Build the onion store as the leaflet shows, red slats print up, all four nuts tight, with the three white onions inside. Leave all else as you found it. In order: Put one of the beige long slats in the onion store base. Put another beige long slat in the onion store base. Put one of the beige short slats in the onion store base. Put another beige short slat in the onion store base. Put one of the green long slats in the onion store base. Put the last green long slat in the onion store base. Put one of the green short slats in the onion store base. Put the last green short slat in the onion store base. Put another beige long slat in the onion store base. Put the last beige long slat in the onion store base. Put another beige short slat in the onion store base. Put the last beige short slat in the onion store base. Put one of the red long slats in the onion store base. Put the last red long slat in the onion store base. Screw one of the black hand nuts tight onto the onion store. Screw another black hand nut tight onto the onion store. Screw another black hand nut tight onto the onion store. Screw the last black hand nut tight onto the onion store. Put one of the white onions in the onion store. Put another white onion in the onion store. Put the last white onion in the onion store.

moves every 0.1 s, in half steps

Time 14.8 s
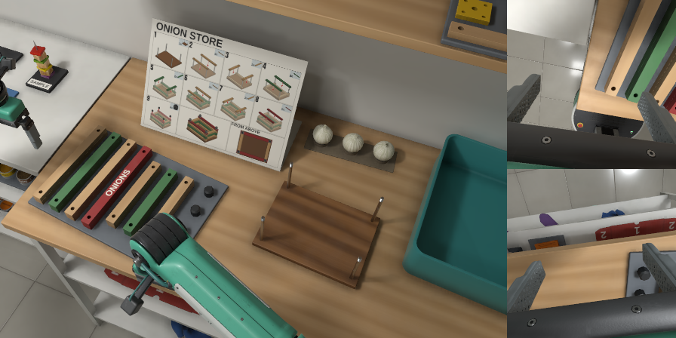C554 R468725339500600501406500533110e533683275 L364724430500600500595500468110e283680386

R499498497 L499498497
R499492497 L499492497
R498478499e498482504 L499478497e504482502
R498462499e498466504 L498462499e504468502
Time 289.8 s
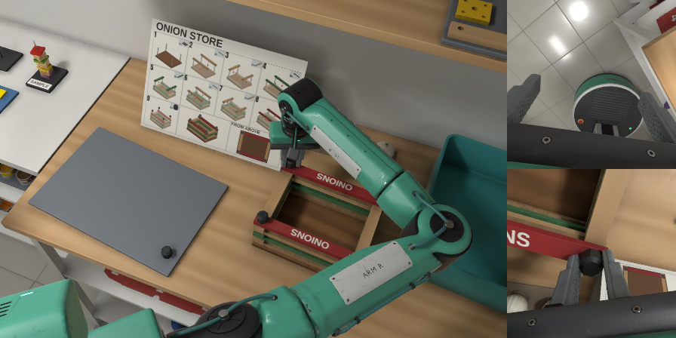C554 R528733424500600501400500505025e584688350 L324714380500600500591500542110e294671292

R500498496499612497500
R500498496498612499500e499500506
R500498496498614499500
R500498496499614497500
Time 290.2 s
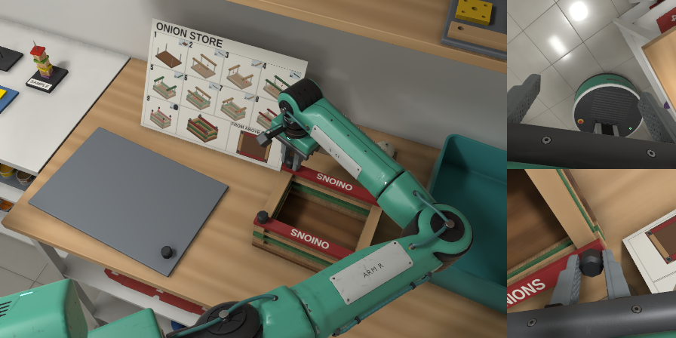C554 R528733424500600501435499576025e584687350 L324714380500600500591500542110e294671292

R500498496499612497500
R499498497498612499500
R499498497498614499500
R499498497498614499500
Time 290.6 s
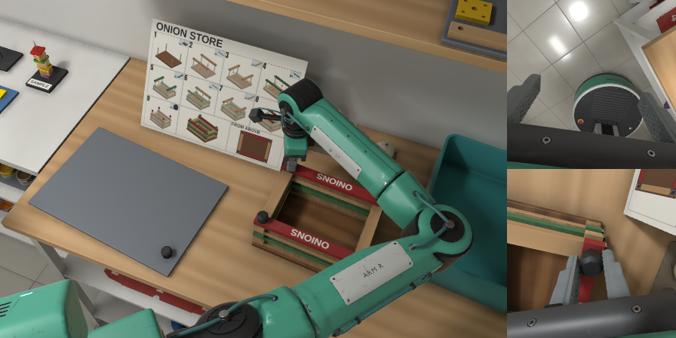C554 R528733424500600501511499599025e584688350 L324714379500600500591500542110e294671292

R499498497498614499500
R499498497498614499500
R499498497498612499500
R499498497498612499500
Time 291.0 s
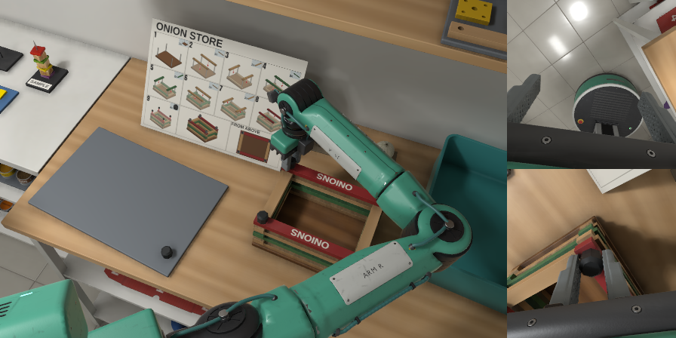C554 R528733424500600500580500560025e584688350 L324714380500600500591500542110e294671292

R499498497500614500500
R499498497500614500500
R499498497501612498500
R499498497501612498500
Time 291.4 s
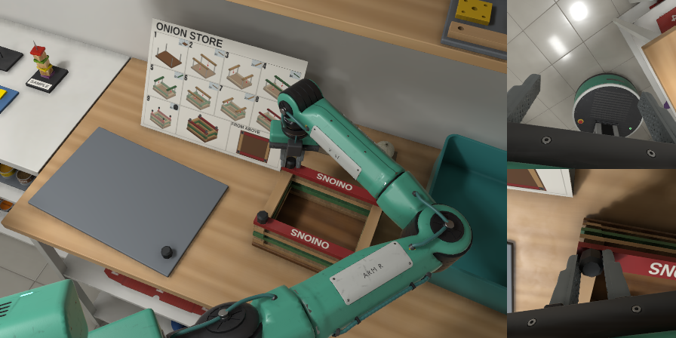C554 R528733424500600501599500484025e584688350 L324714380500600500591500542110e294671292

R499498497499614497500
R499498497499614497500
R501498498499614497500e498498505 Le503502503
R501498498498612499500
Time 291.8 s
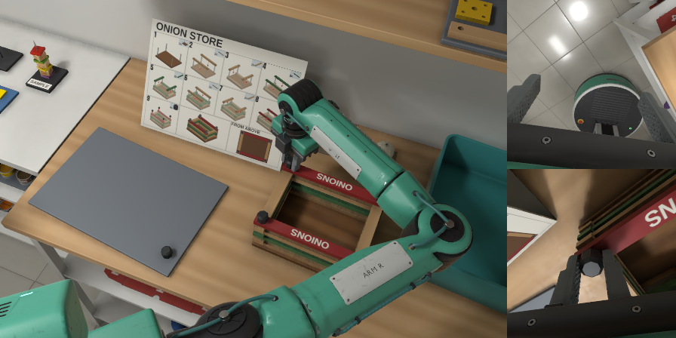C554 R528733424500600501555501417025e584688350 L324714380500600500591500542110e294671292

R501498498499612497500
R501498498499614497500
R499498497498614499500
R500498496498614499500
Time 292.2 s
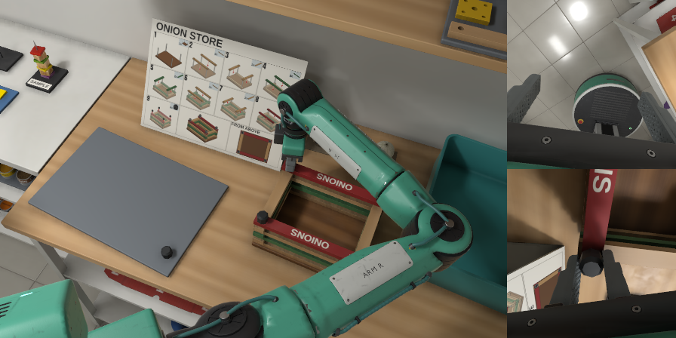C554 R528733424500600501487501401025e584687350 L324714380500600500591500542110e294671292

R500498496498606499500
R500498496498568499500
R500498496498526499500
hold
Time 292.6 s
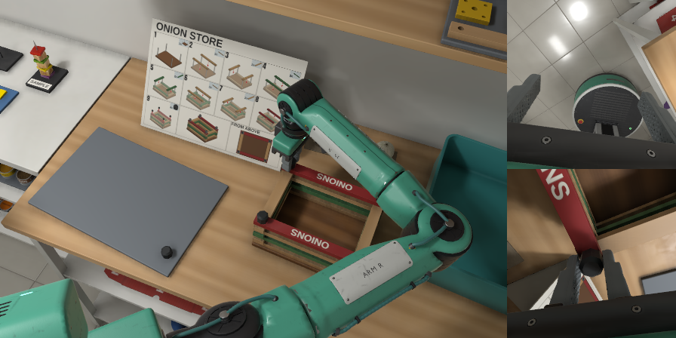C554 R528733424500600501441501419025e584687350 L324714380500600500591500542110e294671292

hold
R500498496500490500510
R500498496500474500508
R499498497500440500500
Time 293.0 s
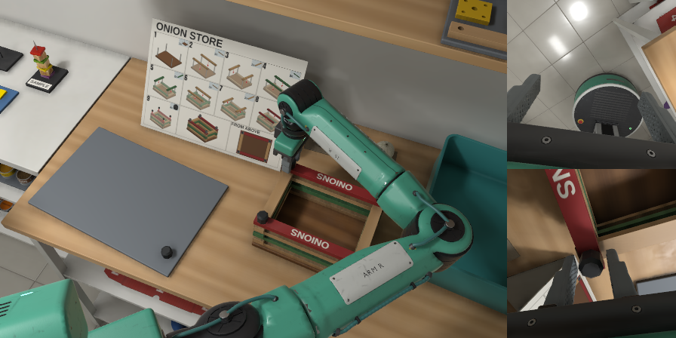C554 R528733424500600501452501412033e584687350 L324714380500600500591500542110e294671292

R499498497500408500500
R499498497500392500500
R499498497500388500500
R499498497500386500500
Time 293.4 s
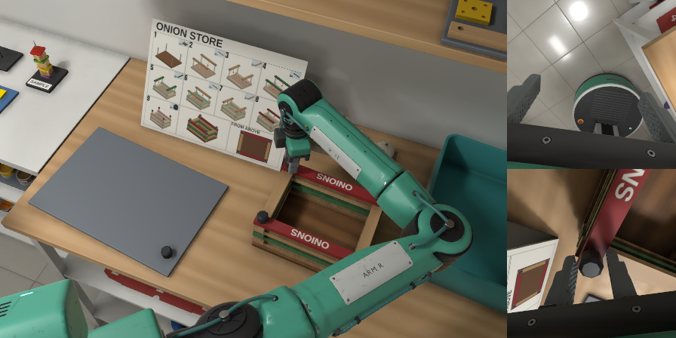C554 R528733424500600500527500404033e584688350 L324714380500600500591500542110e294671292

R499496497500386500500
R499496497500388500500
R499498497500388500500
R499498497499388502500
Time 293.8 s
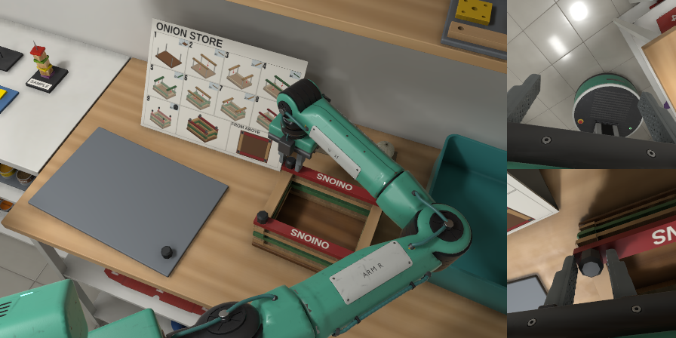C554 R528733424501600500588500453033e584688351 L324714380500600500591500542110e294671292

R499498497501386503500
R501498498502386501500
R501498498502388501500
R499496497500388500500
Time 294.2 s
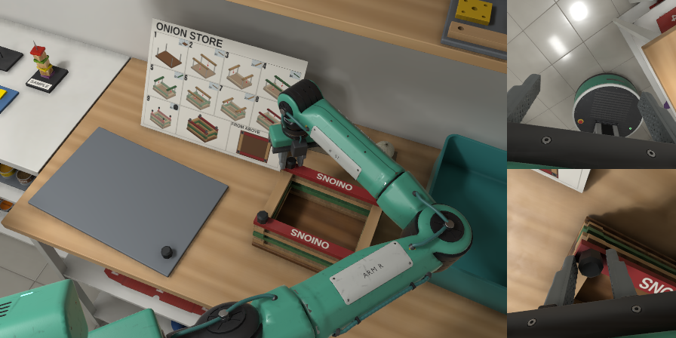C554 R528733424500600500595500532033e584688350 L324714380500600500591500542110e294671292

R499496497500388500500
R499498497500386500500
R499498497500386500500
R499498497499388502500
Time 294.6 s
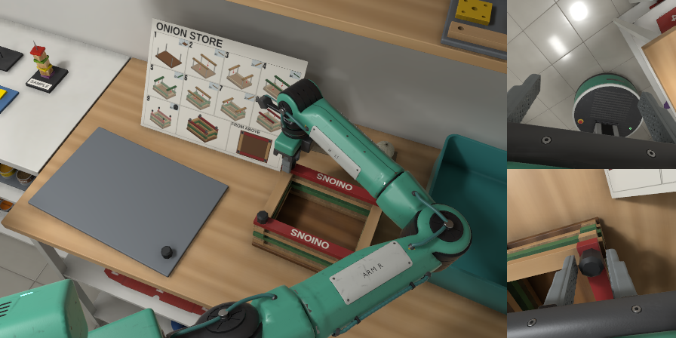C554 R528733424501600500541499591033e584688350 L324714380500600500591500542110e294671292

R499498497499388502500
R499498497502386501500
R499496497502386501500
R499496497500388500500e498496505 Le503504503
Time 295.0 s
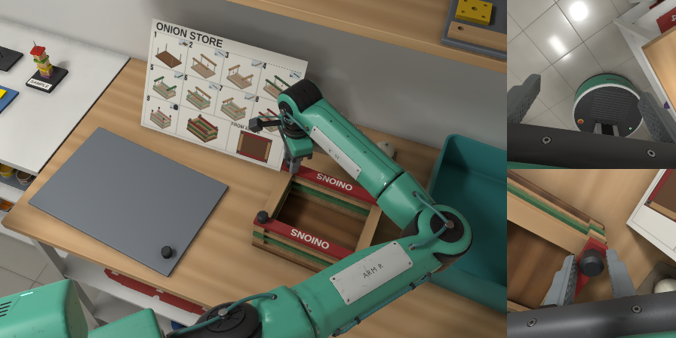C554 R528733424500600501462500593033e584688350 L324714380500600500591500542110e294671292

R499498497500388500500
R499496497500388500500
R500498496500386500500
R499498497499386502500
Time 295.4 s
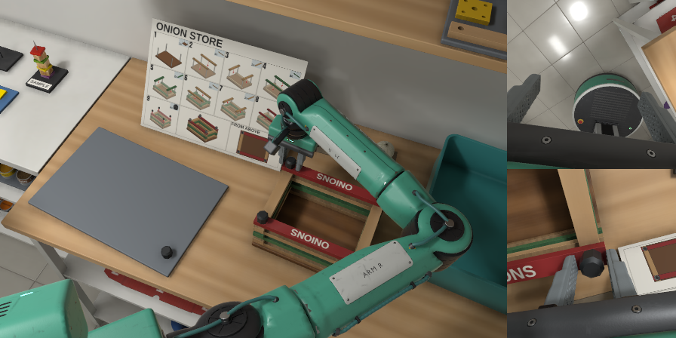C554 R528733424500600501407500536033e584687350 L324714380500600500591500542110e294672292

R499498497499388502500
R499498497500388500500
R499498497500394500500
R499498497500432500500
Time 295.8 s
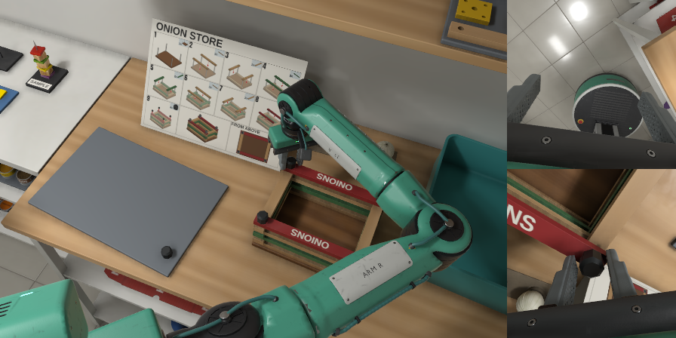C554 R528733424500600500408500462033e584688350 L324714380500600500591500542110e294672292

R499496497500474500500
hold
hold
R499498497502500501467
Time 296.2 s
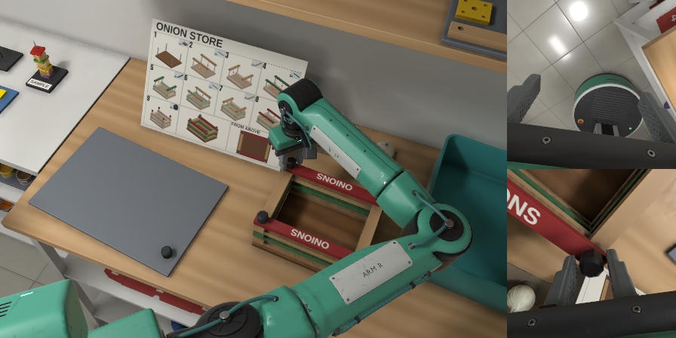C554 R528733424500600500409500457030e584688351 L324714380500600500591500542110e294672292

hold
hold
hold
R499498497500508500500
R499498497500546500500
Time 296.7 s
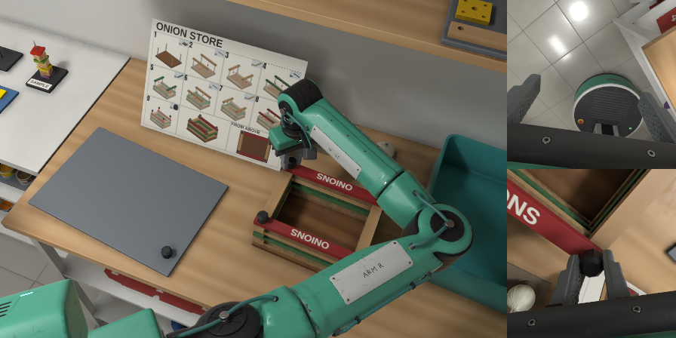C554 R528733424500600501409500459025e584687350 L324714380500600500591500542110e294672292

R499498497500588500500
R499498497498610499500
R499498497498614499500
R499498497499614497500
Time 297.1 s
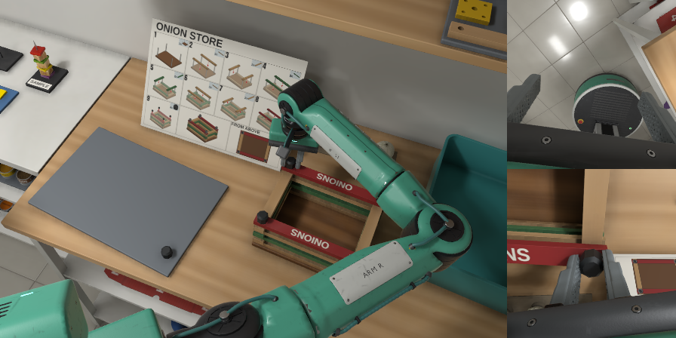C554 R528733424500600500404500528025e584688350 L324714380500600500591500542110e294672292

R499498497499614497500
R499498497499616497500
R500498496499616497500
R502498496499614497500
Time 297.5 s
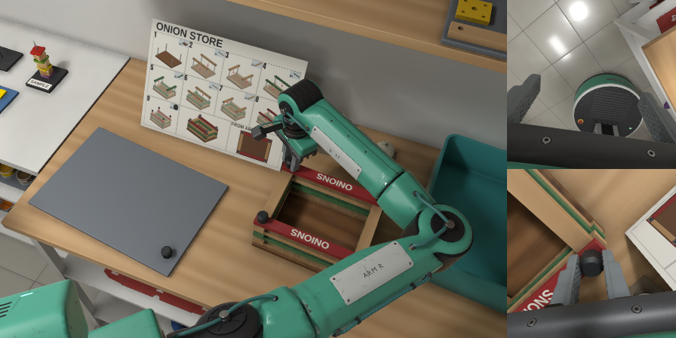C554 R528733424499600501456499590025e584688350 L324714380500600500591500542110e294672292

R500498496499614497500
R500498496498616499500
R499498497498614499500
R499498497498614499500
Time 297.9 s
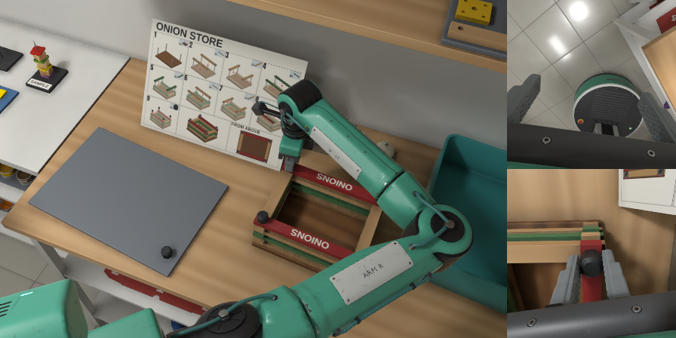C554 R528733424500600501536499593025e584688350 L324714380500600500591500542110e294672292

R499498497498614499500
R499498497498616499500
R500498496498616499500
R500498496500616500500
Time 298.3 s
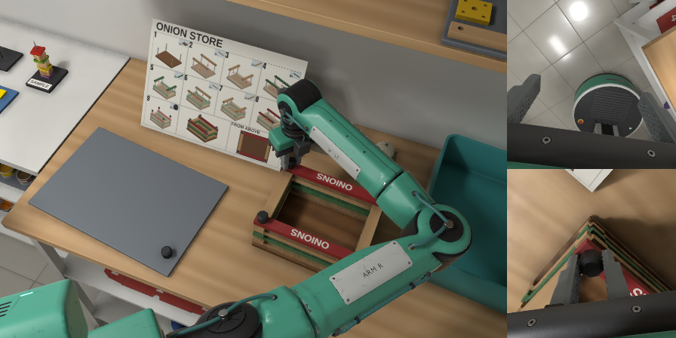C554 R528733424501600501593499537025e584688350 L324714380500600500591500542110e294672292

R500498496500614500500
R499498497500614500500
R499498497500614500500
R499498497500616500500e498498505
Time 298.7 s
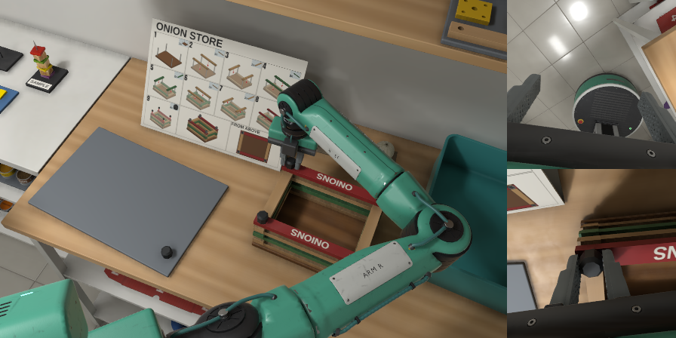C554 R528733424500600501594500466025e584688350 L324714380500600500591500542110e294672292

R499498497500616500500
R499498497498616499500
R500498496498616499500
R499498497499618497500
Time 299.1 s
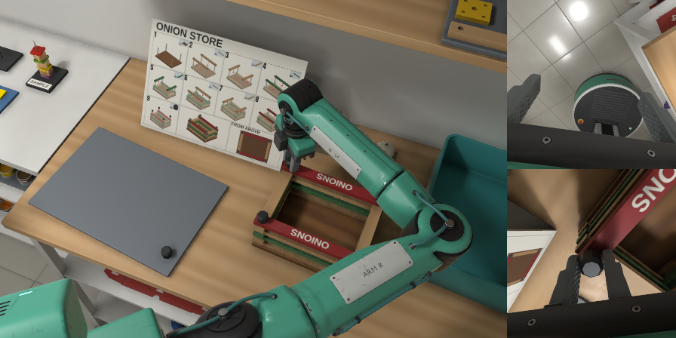C554 R528733424500600500531500405026e584687350 L324714380500600500591500542110e294671292

R499498497501618498500
R499498497498618499500
R500498496498610499500
R499498497500572500500
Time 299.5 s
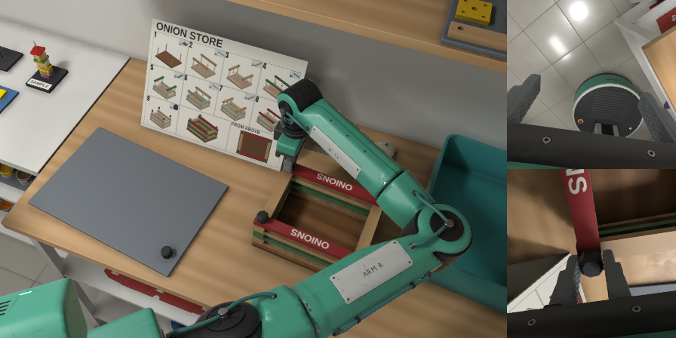C554 R528733424500600500452500412026e584688350 L324714380500600500591500542110e294671292

R502498496500530500500
hold
hold
R500498496500502500511
hold
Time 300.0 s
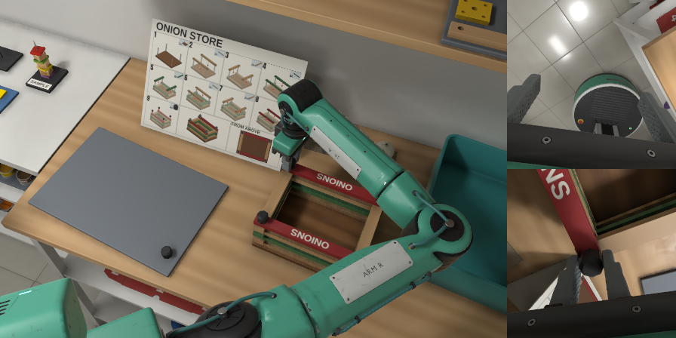C554 R528733424500600501442500419025e584688350 L324714380500600500591500542110e294671292

hold
hold
hold
hold
R499496497
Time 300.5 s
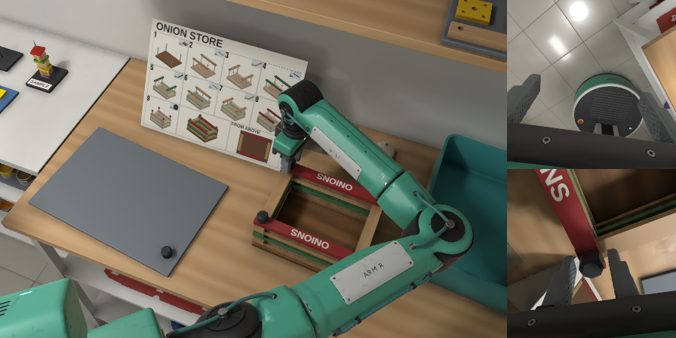C554 R528733424500600501441500419036e584687350 L324714380500600500591500542110e294671292

R499482497
R496466498501498498500
R486450498501490498500
R469446495500480500500
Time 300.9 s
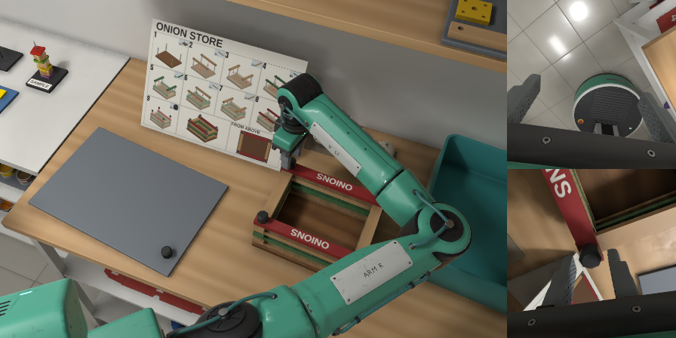C554 R527727424500600501443501418036e583688352 L324714380500600500591500542110e294671292

R441458489500462500500
R416478481500446500500
R402496473500432500500
R400506463500426500500
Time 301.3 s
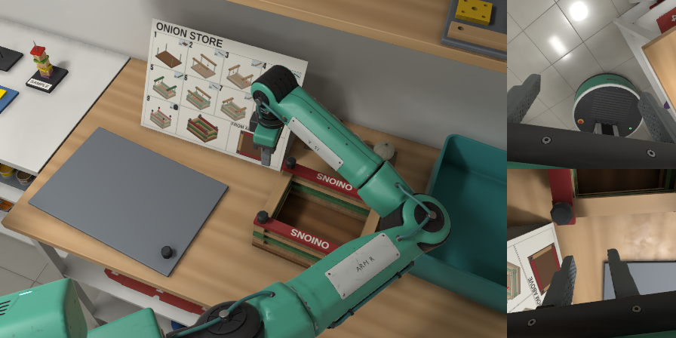C554 R512722421500600501476501403036e577694360 L324714380500600500591500542110e294671292

R402514451500424500500
R406520446499424502500
R410526441499424502500
R414530439500424500500
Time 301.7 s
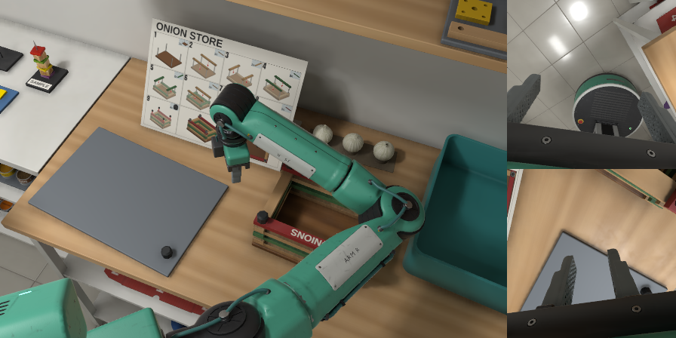C554 R492727410500600500531500405036e569700368 L324714379500600500591500542110e294671292

R415534435500426500500e457528536
R418536434499428502500e460512535
R423538432499428502500e458512534
R426538431499428502500
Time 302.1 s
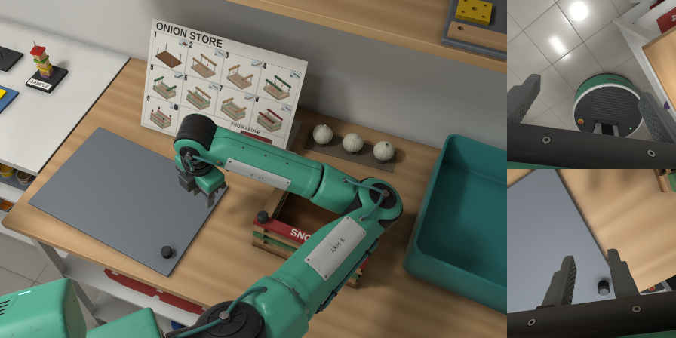C554 R475735397500600501575500434036e561704375 L324714379500600500591500542110e294671292

R428540432500430500500
R430542433500434500500e445528534
R440544439499442502500e452514529
R451544449499452502500e460516521
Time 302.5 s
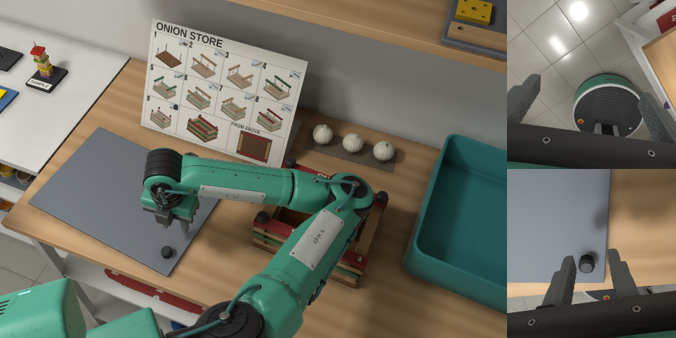C554 R460744384501600501597500476036e550709381 L324714380500600500591500542110e294671292

R469540466499470502500
R484534482500484500500
R494520493500494500500
hold
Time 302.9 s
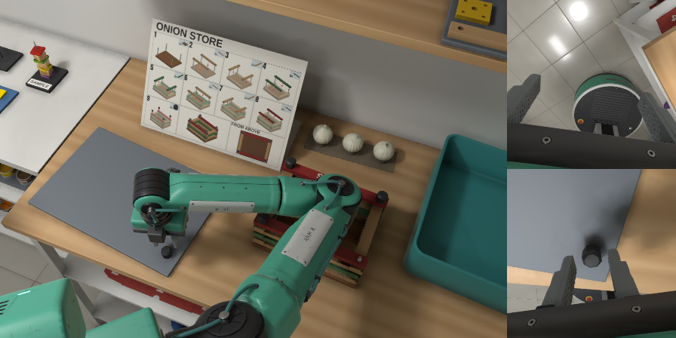C554 R456751379501600500600499492036e546713383 L324714379500600500591500542110e294671292

hold
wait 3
R503498499
hold
R503498499
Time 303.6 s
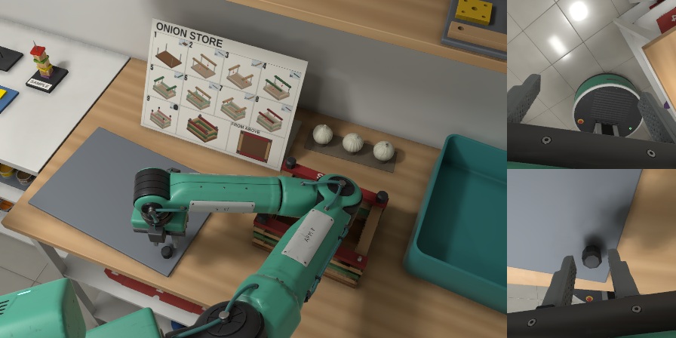C554 R456751380500600500600500491036e546713383 L324714379500600500591500542110e294671292

hold
hold
R499508493
R500518487
R500526487
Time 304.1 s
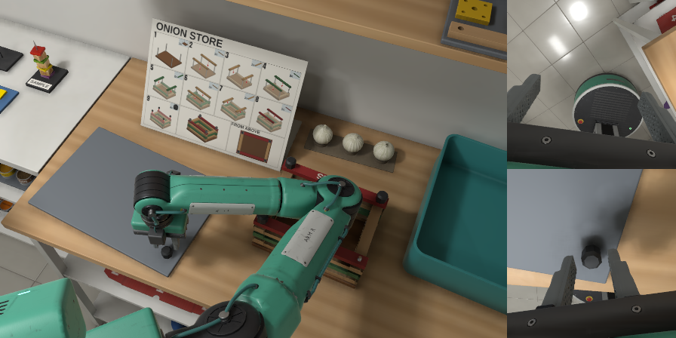C554 R456753379500600500600500491036e546714382 L324714379500600500591500542110e294671292

R499528488
R499526493
R500520496
R502512496
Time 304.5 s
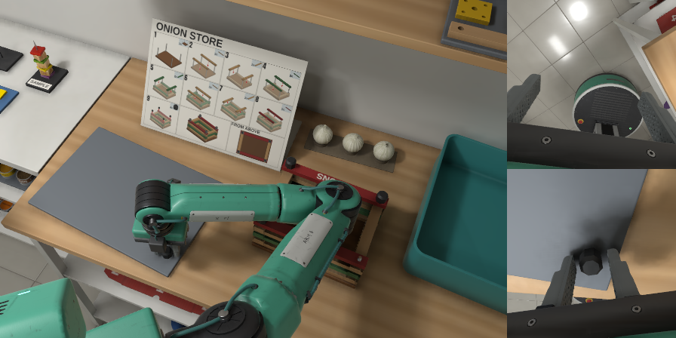C554 R456759377501600500600499491036e547716381 L324714379500600500591500542110e294671292

R501504498
hold
hold
R501498498500500500464
hold
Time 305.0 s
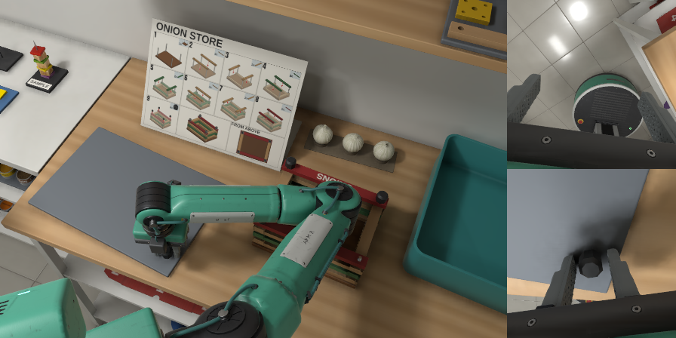C554 R456760377501600500600499491028e547716381 L324714379500600500591500542110e294671292

hold
hold
R501496498
R501482498
R503462499500498500500
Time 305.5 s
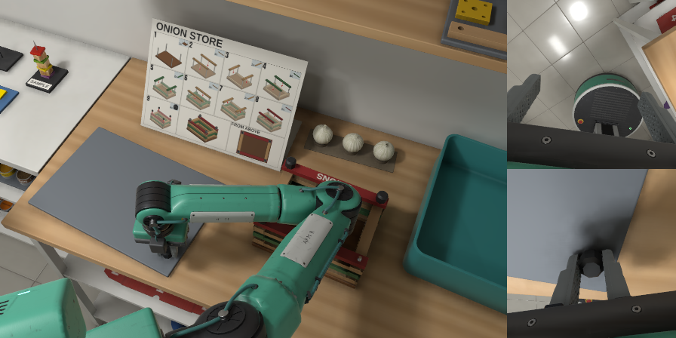C554 R456758377501600500600499491025e547716381 L324714379500600500591500542110e294671292

R514438502500488500500
R528422506500476500500
R551418512500456500500
R572422515500438500500
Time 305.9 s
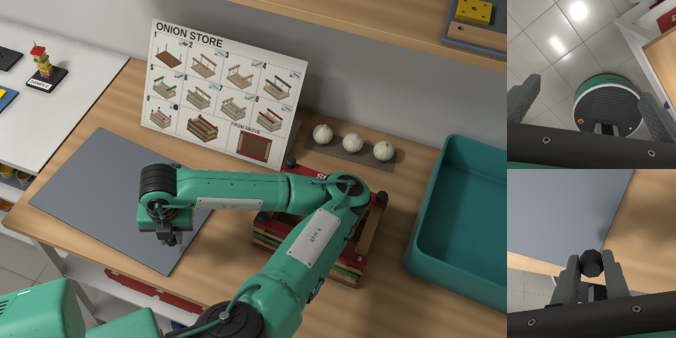C554 R461744379500600500600500509025e552708381 L324714379500600500591500542110e294671292

R586426515500428500500
R592432511500422500500
R596440506500416500500
R600446502498410499500
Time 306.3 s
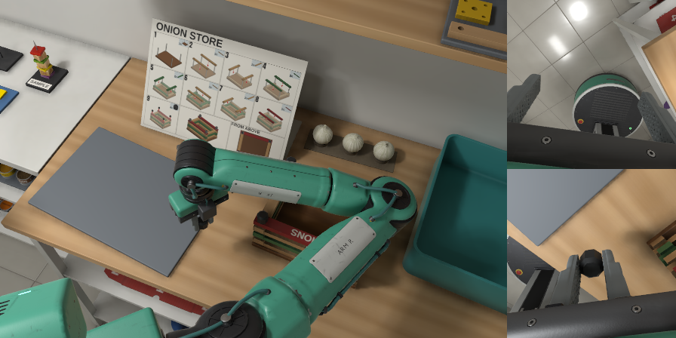C554 R480730382500600501580499560025e569696369 L324714379500600500591500542110e294671292

R602454498498408499500
R604462495500406500500
R602470487500406500500
R602476483500406500500
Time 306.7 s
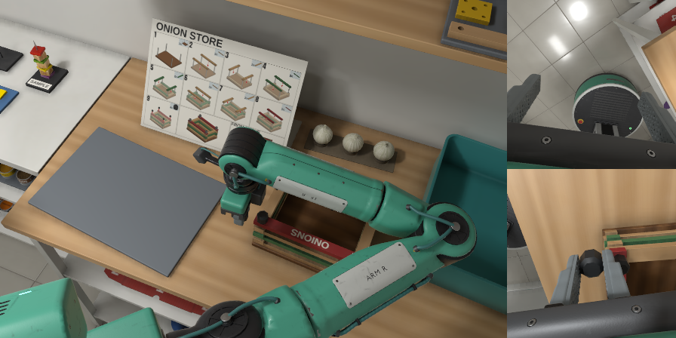C554 R502722381500600501525499597025e586683346 L324714380500600500591500542110e294671292

R602486478500406500500e550444371
R601492476500404500500
R602496474500404500500
R601500471500404500500
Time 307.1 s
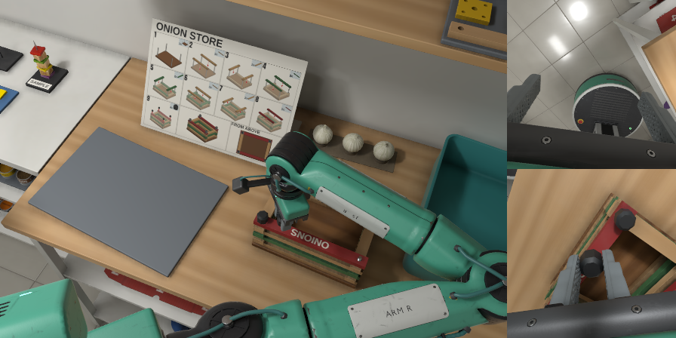C554 R523720376500600501459499591025e595672318 L324714379500600500591500542110e294671292

R601502471500406500500e507476384
R600504469500406500500e501492391
R600504469500404500500e497502400
R599504471500406500500
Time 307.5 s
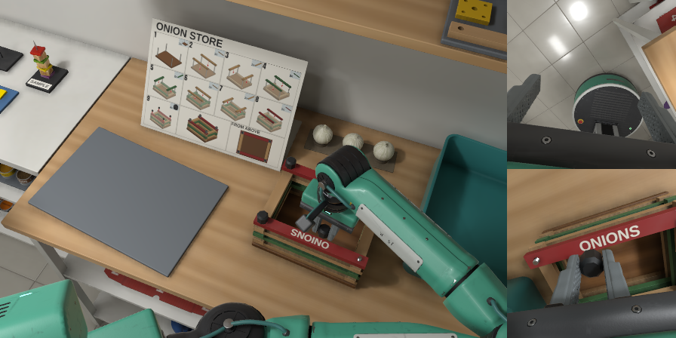C554 R545721370499600500411499545025e596669293 L324714379500600500591500542110e294671292

R589508473501416498500
R574512477501428498500
R551516484501450498500
R529518489500470500500
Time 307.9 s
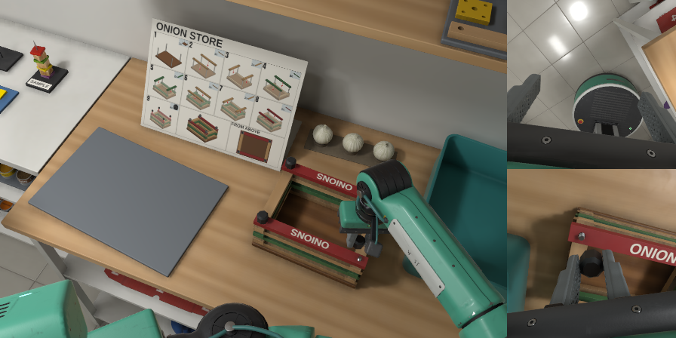C554 R560723366500600501400500499025e594669279 L324714379500600500591500542110e294671292

R511512494500486500500
R503504497
hold
hold
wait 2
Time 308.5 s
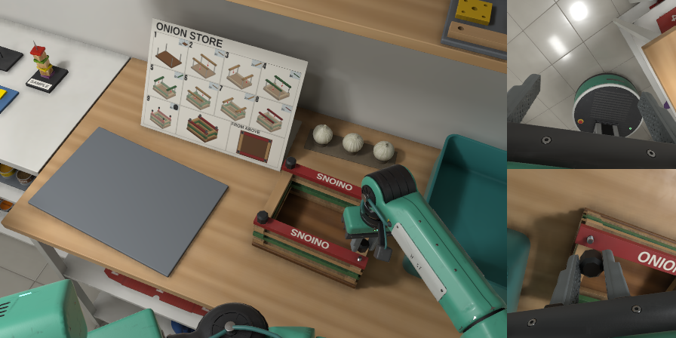C554 R562726365500600500401500490025e594669278 L324714380500600500591500542110e294671292

hold
R497498497
hold
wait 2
R500504491
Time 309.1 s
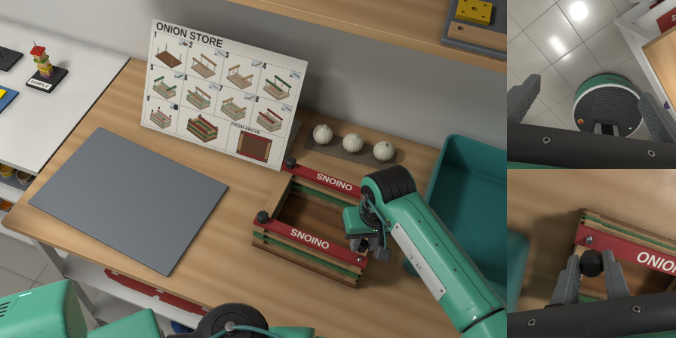C554 R562726365500600500400500490025e594669278 L324714380500600500591500542110e294671292

R500510485e498506490
R499514482e498510490
R499514484
R501512489
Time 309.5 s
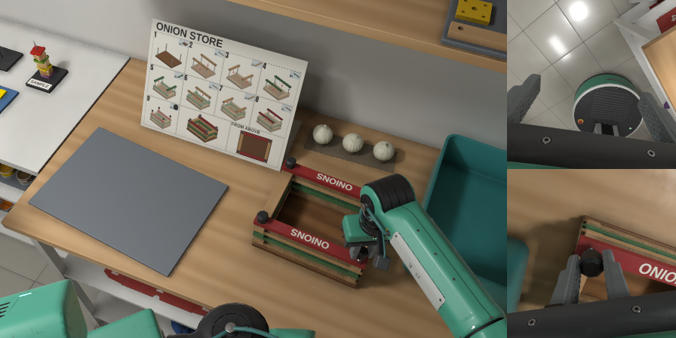C554 R562729362500600500401500490025e594670276 L324714379500600500591500542110e294671292

R500510496
R499508497
R499508497
R501508498
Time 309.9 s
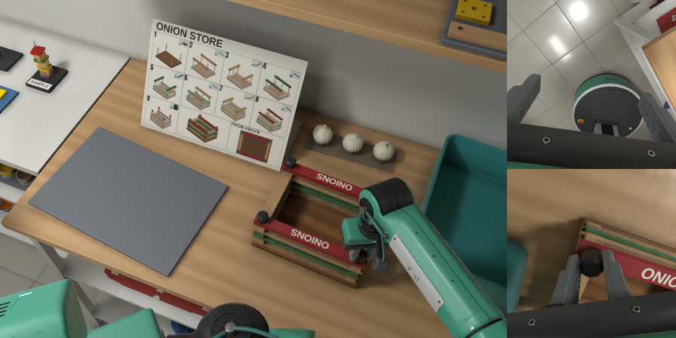C554 R562731362500600500401500490025e593670275 L324714380500600500591500542110e294671292

R501508498
R499506497
hold
hold
